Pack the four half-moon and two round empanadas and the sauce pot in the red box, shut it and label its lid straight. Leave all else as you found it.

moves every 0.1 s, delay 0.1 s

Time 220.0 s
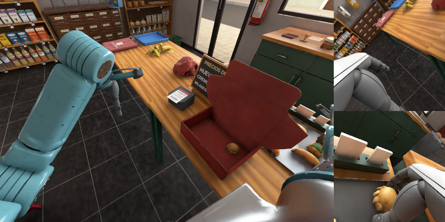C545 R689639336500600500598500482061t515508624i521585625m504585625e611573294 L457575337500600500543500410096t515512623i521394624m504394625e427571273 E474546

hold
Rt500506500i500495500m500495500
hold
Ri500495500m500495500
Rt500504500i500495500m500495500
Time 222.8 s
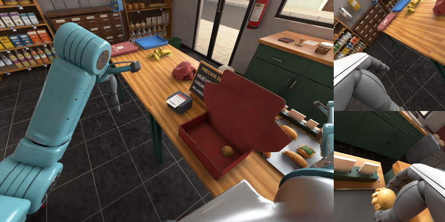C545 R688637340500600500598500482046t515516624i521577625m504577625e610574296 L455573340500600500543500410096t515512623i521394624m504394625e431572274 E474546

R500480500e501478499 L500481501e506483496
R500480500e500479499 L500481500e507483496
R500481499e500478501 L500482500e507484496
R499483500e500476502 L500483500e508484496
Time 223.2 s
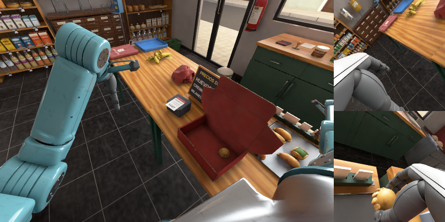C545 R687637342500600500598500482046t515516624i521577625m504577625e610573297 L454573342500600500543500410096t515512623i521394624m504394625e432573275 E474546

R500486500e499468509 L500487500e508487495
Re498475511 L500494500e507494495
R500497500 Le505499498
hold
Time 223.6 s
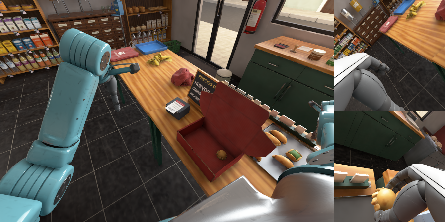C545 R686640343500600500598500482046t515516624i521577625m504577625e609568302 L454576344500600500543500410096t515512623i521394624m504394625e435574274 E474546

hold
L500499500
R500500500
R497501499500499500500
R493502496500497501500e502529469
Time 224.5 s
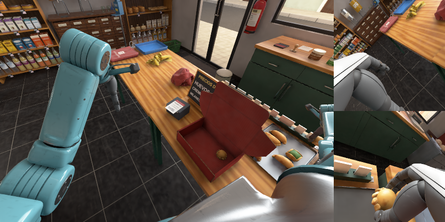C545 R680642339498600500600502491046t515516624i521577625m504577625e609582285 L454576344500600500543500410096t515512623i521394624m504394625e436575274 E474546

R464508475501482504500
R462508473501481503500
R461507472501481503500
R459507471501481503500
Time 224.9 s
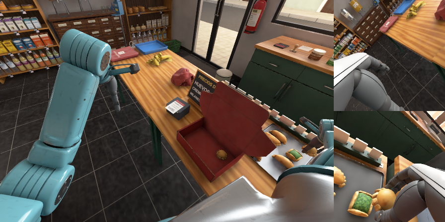C545 R666645328494600500598506516046t514516624i522577626m504578626e605594262 L454576344500600500543500410096t515512623i521394624m504394625e436575274 E474546

R458506470502481502500e483505446
R457504469503481501500
R456502469503481501500
R455501470504481501500t502511499i499494499
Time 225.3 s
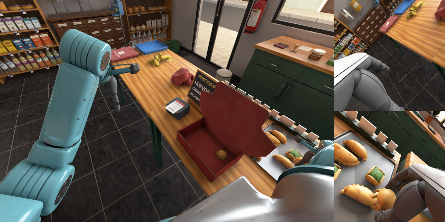C545 R648648315492600500590508543046t514516624i522576626m504578626e597597238 L454576344500600500543500410096t515512623i521394624m504394625e436575274 E474546

R454500471504481501500
R452498472505482501500
R451496475505482501500
R450494481505482501500e487471460
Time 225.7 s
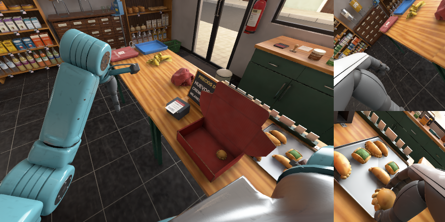C545 R628647301491600503575505566046t515516625i521577626m504578626e586592217 L454576344500600500543500410096t515512623i521394624m504394625e436575274 E474546

R448493487505481501500e502461466
R446494494505481502500e510462476
R445494501504481502500e508475487
R446495511502481501500e506494499
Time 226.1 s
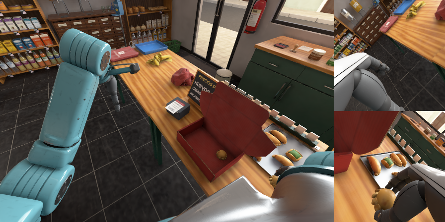C545 R607644295489599507555500584046t515516625i521577626m504578626e583578202 L454576344500600500543500410096t515512623i521394624m504394625e436575274 E474546

R448496519501481500500e506507508
R451497525500480499500e509517517
R453499529500481499500e512523525
R454500532500481498500
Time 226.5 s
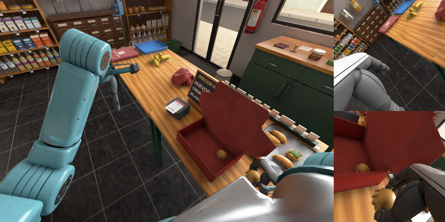C545 R585642302488599505529498596046t515516625i521577626m504578626e585580205 L454576344500600500543500410096t515512623i521394624m504394625e436575274 E474546

R456501534499481497500e519527542
R457501536499482497500e519527550
R458502537500482497500e513527554
R459503537500482497500
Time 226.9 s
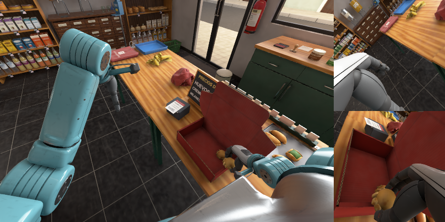C545 R565643316492600502502499600046t515516625i521577626m504578626e592592222 L454576344500600500543500410096t515512623i521394624m504394625e436575274 E474546

R461503537500482496500
R464502535500484496500
R468502531500486497500
R475501523500489498500
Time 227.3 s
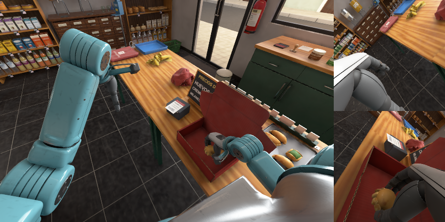C545 R549644332498600500476500597046t515516625i521577626m504578626e594602246 L454576344500600500543500410096t515512623i521394624m504394625e436575274 E474546

R484501515501493499500
R492500507501496500500
hold
R500500500
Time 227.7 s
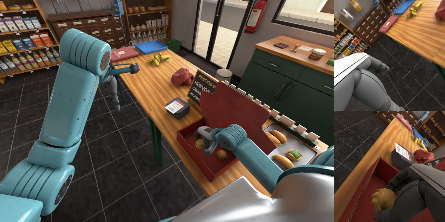C545 R541644339500600500464500593046t515516625i521577626m504578626e592604257 L454576344500600500543500410096t515512623i521394624m504394625e436575274 E474546

Rt500511498m501495498
R500503500
R500513500
R500524500500501500500
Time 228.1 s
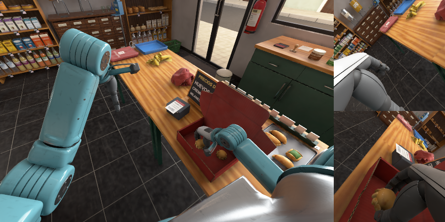C545 R541646339500600500464500593045t515516624i521577626m504577625e592604257 L454576344500600500543500410096t515512623i521394624m504394625e436575274 E474546

R500531501
R499534500
R500533500
R500529500
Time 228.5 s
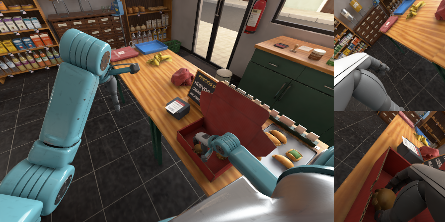C545 R541659339500600500465500594045t515516624i521577626m504577625e589606256 L454576344500600500543500410096t515512623i521394624m504394625e436575274 E474546

R500521500
R500513500
R500506500
hold
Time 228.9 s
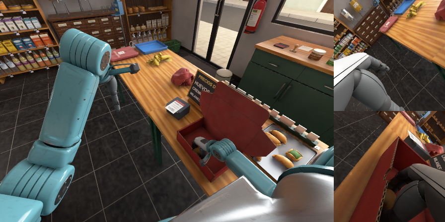C545 R541667339500600501465499594045t515516624i521576625m504577625e587607255 L454576344500600500543500410096t515512623i521394624m504394625e436575274 E474546

hold
R500500500500500500500
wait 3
Rt501509499i499495499m500497500
Rt500503500i500498500m500499500
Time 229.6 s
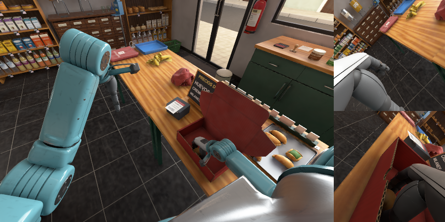C545 R541667339500600501465499594045t515516624i521576625m504577625e587607255 L454576344500600500543500410096t515512623i521394624m504394625e436575274 E474546

Rt500499500i500501500m500501500
Rt500499500i500501500
Rt500499500i500502500m500502500
Rt500498500i500502500m500502500
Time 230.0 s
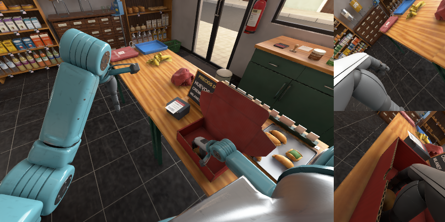C545 R541667339500600501465499594050t515514624i521579625m504579625e587607255 L454576344500600500543500410096t515512623i521394624m504394625e436575274 E474546

Rt500495500i500506500m500505500
hold
Rt501496500i500503500
Rt501499500
R500499500
R500492500499500500500t500501500
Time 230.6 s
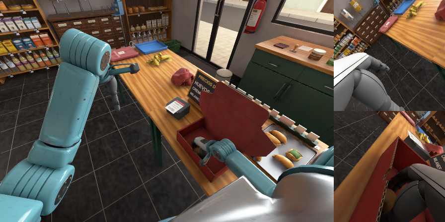C545 R541667339500600501465499594059t515509624i521584625m504584625e587607255 L454576344500600500543500410096t515512623i521394624m504394625e436575274 E474546

R501482499499499500500
R503469499498498499500
R505458497497497499500
R509451495496495499500
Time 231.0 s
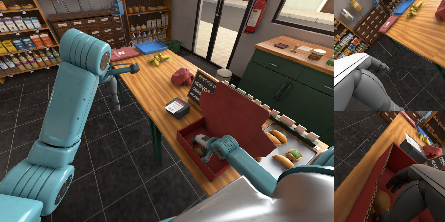C545 R542659339500600499464501593059t515510624i521584625m504584625e589605256 L454576344500600500543500410096t515512623i521394624m504394625e436575274 E474546

R514449492494492499500
R519450489491489499500
R524453485490486498500
R528459482490484498500
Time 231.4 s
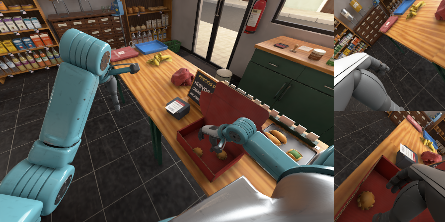C545 R547638335502600491454509588059t515510624i521584625m504584625e602597262 L454576344500600500543500410096t515512623i521394624m504394625e436575274 E474546

R531464478491483498500e528468500
R534469474492483499500e521474488
R537474471493482500500e516479478
R541480469495482501500
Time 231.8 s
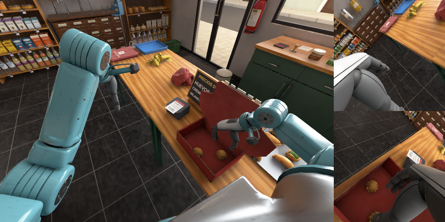C545 R561622325509598480434521572059t515510624i521584625m504584625e614584262 L454576344500600500543500410096t515512623i521394624m504394625e436575274 E474546

R543485467496483503500
R545490466497483504500
R546495467498483505500
R548501469499484507500
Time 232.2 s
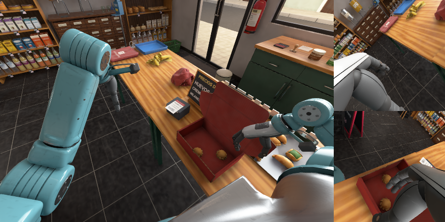C545 R578615311511597478417521552059t515510624i521584625m504584625e617578247 L454576344500600500543500410096t515512623i521394624m504394625e436575274 E474546

R550506472499484508500
R552513479500484507500
R552520487500483507500
R549526500501482506500
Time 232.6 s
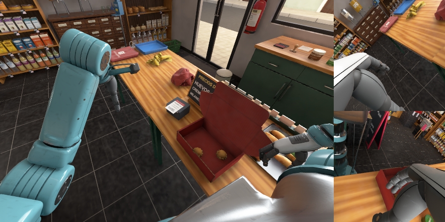C545 R599617300505598479405511530059t515510624i521584625m504584625e616575237 L454576344500600500543500410096t515512623i521394624m504394625e436575274 E474546

R545530514503482505500
R536531528504482504500
R526530538505483502500
R515525546506483500500
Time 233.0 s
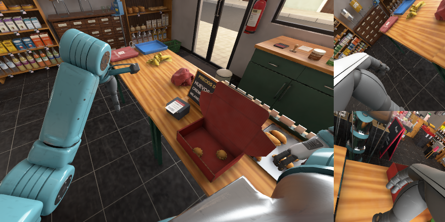C545 R617628305501599484400502503059t515510624i521584625m504584625e619574250 L454576344500600500543500410096t515512623i521394624m504394625e436575274 E474546

R507520550507483499500
R500515552508484499500
R496512550508485499500
R495510541507488499500
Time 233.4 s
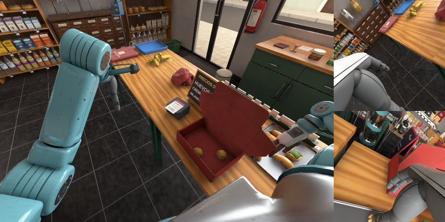C545 R620637326503600494402502479059t515510624i521584625m504584625e619573275 L454576344500600500543500410096t515512623i521394624m504394625e436575274 E474546

R495510530505492499500
R497507516503496500500
R499502506
hold
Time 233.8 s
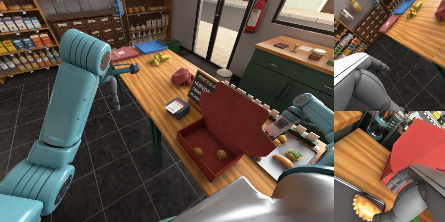C545 R619641339504600501406504466059t515510624i521584625m504584625e614573289 L454576344500600500543500410096t515512623i521394624m504394625e436575274 E474546

hold
R500501500
R500505500e499507499 L499505500e504507500
R500513500e497519499 L499513501e509518500
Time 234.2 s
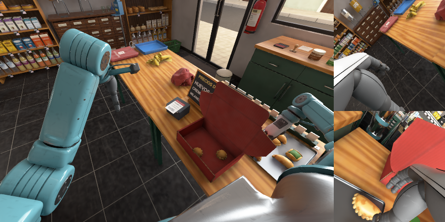C545 R619641340504600502406504466059t515510624i521584625m504584625e614573289 L454576344500600500543500410096t515512623i521394624m504394625e436575274 E474546

R500521500e496528500 L500521501e512526501
R500524500e495530500 L500524501e512529501
R500522500e496528500 L500522500e511528501
R500517500e498524499 L500517499e511523502
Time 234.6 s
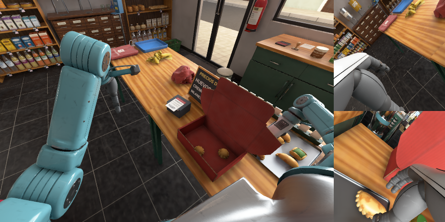C545 R619642338504600502406504466059t515510624i521584625m504584625e613576288 L454577342500600500543500410096t515512623i521394624m504394625e441577273 E474546

R500509500e498515499 L501508499e511514501
Re498506499 Le508504500
hold
hold
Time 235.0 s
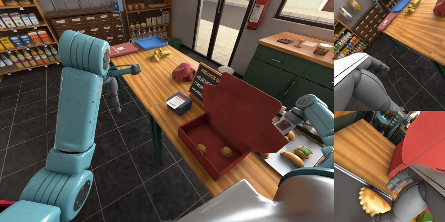C545 R620641337504600502406504466059t515510624i521584625m504584625e612578286 L455575341500600500543500410096t515512623i521394624m504394625e445578272 E474546

hold
R500509500500499499500t500501500i500499500m500499500
R501518499m500500501
R501522499t500505500i500497500m500499500
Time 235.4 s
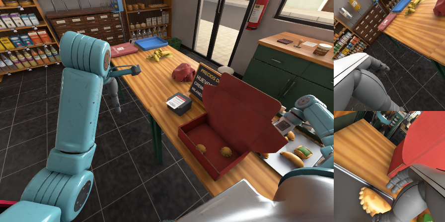C545 R620643337505600502406505466058t515510624i521584625m504584625e612578287 L455576341500600500543500410096t515512623i521394624m504394625e445578272 E474546

R500522500t500502500i500498500m500498500
R500519500t500502500m500499500
R500515500t500506500i500496500m500497500
R500509500t499500500i500499500m499500500
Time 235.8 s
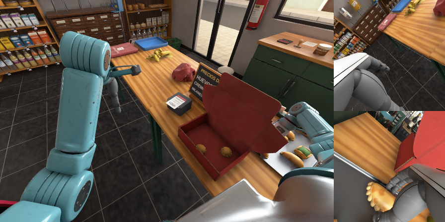C545 R620652337505600502406505465054t515513624i521581626m504582625e608580291 L455576341500600500543500410096t515512623i521394624m504394625e445578272 E474546

Rt500504500i500497500m500498500
Rt500499500i500499500m500498500
Rm500497500
Rt500502500i500497500m500497500
Rt500504500i500495500m500495500
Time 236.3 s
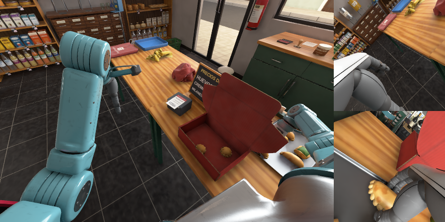C545 R620654337504600501406505465048t515515624i521579625m504579625e607581292 L455576341500600500543500410096t515512623i521394624m504394625e446578272 E474546

R501500500t500504500m500495500
Rt500504500i500495500m500495500
Rt500504500i500495500m500495500
Rt500499500i500495500m500501500
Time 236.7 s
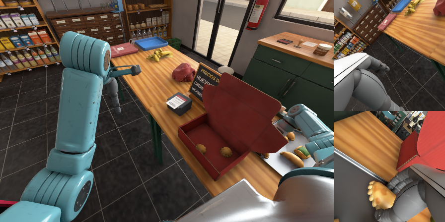C545 R620654337505600501406505465041t515519625i521575626m504574625e608581292 L455576341500600500543500410096t515512623i521394624m504394625e445578272 E474546

Rt500503499i500498499m500499499
Rt500509498i500496499m500497499
Rt501515497i500494498m500495499
Ri499493499
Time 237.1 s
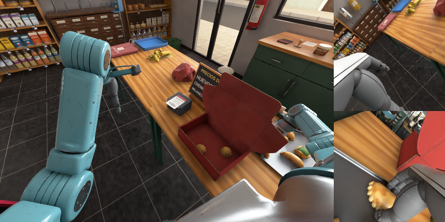C545 R620654337505600502406505465039t515519624i521573625m504573625e608581292 L455576341500600500543500410096t515512623i521394624m504394625e445578272 E474546

Ri499492499m500495499
hold
Rt501512498
R500499500 L500499500
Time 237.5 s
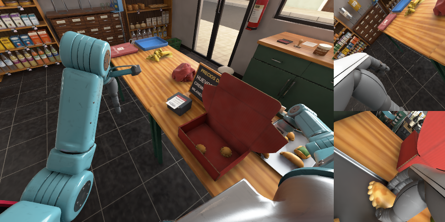C545 R620654337505600502406505465036t515521624i521572625m504572625e608581292 L455576341500600500543500410096t515512623i521394624m504394625e445578272 E474546

R500494501e499495502 L500494500e505495499
R500486501e497488502 L500486499e510487497
R500479500e498481501 L500479499e511480496
R499476499e499479499 L500477500e510477496
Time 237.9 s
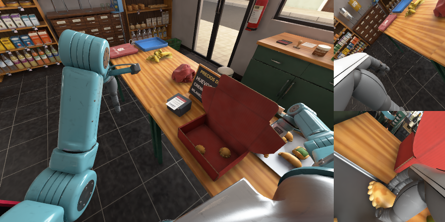C545 R620653338505600502406505465036t515521624i521572625m504572625e607582292 L454575342500600500543500410096t515512623i521394624m504394625e447579272 E474546

R500478499e498479501 L500479500e509478496
R500484500e497482503 L500485500e506482496
R500492500e497490503 L500493501e503491498
hold
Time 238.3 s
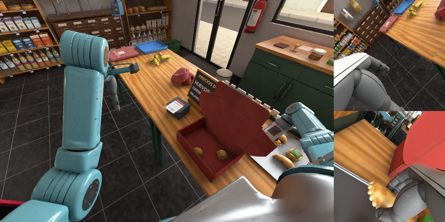C545 R619654339505600502406505465036t515521624i521572625m504572625e605582295 L454576343500600500543500410096t515512623i521394624m504394625e450579272 E474546

hold
L500499500
R500499500
hold
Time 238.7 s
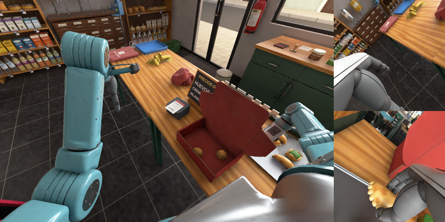C545 R619654339505600502406505465036t515521624i521572625m504572625e605582295 L454576344500600500543500410096t515512623i521394624m504394625e450578272 E474546

R501496496500502501500
R504492490500504501500
R507493480500508501500
R508497471500513502500
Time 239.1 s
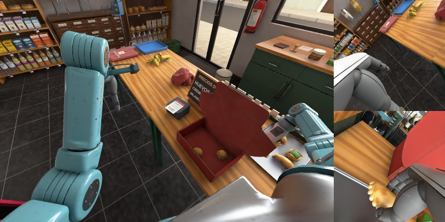C545 R620652336504600502405504469036t515521624i521572625m504572625e607582291 L454576344500600500543500410096t515512623i521394624m504394625e450578272 E474546

R507500465499516503500
R506500462499517502500t500512498m500495499
R502498461500518501500
R497494460500519501500
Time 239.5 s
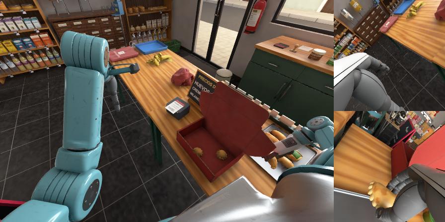C545 R623651321502600500400502493035t515521624i521572625m504572625e611586272 L454576344500600500543500410096t515512623i521394624m504394625e450578272 E474546

R489488461499519500500
R483482464498518499500
R476477469497518499500
R470473473496518499500
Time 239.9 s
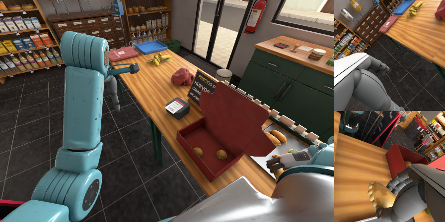C545 R617645305502600498402503521035t515521624i521572625m504572625e607590247 L454576344500600500543500410096t515512623i521394624m504394625e450578272 E474546

R466471479496518498500
R464471486495517498500
R463473495495517498500
R462477502495518499500
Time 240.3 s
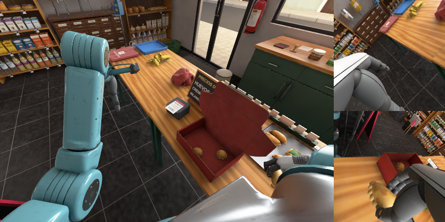C545 R603633297505599491411508546035t515521624i521572625m504572625e599592230 L454576344500600500543500410096t515512623i521394624m504394625e450578272 E474546

R463481510495518499500
R466484517495518499500e501503507
R468488523495518500500e506503514
R469492526495518500500
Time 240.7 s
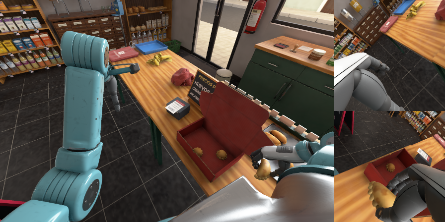C545 R588625301504598482427515567035t515521624i521572625m504572625e595594229 L454576344500600500543500410096t515512623i521394624m504394625e450578272 E474546

R471495529496518500500
R472498531497519500500
R474501531498519501500
R476504529499518501500
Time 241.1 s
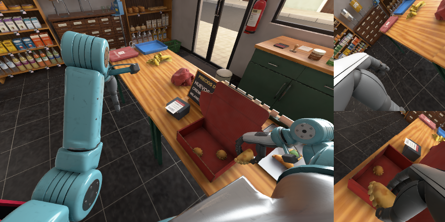C545 R575624314499597476448520583035t515521624i521572625m504572625e596598240 L454576344500600500543500410096t515512623i521394624m504394625e450578272 E474546

R478506526500518500500
R479508523500519499500e480516516
R481511517501519499500
R483513512503518499500
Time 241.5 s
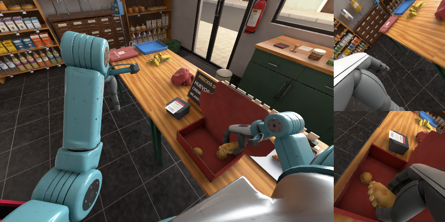C545 R565627325492597477472521594035t515521624i521572625m504572625e590605250 L454576344500600500543500410096t515512623i521394624m504394625e450578272 E474546

R484514506504518498500e481507489
R486516501505518497500e487503484
R488518496505517496500e490500479
R489519493505517495500e490499477
